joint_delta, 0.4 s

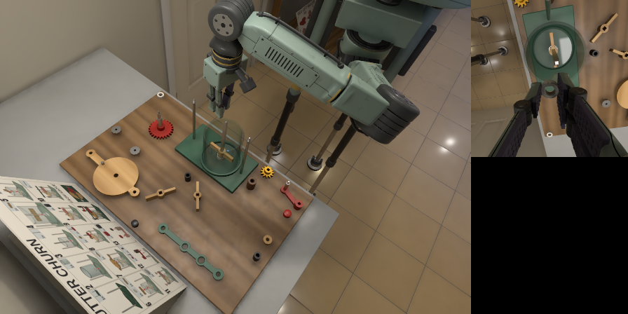R joints -15 112 69 100 -116 -105 23, 565 -294 225, 0 -1 -100, 89 -45 0, 20. Torso joints 618. Base. Camera 1068 -128 807, -54 -11 -84, -36 93 11

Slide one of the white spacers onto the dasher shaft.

R489497496483507484527490
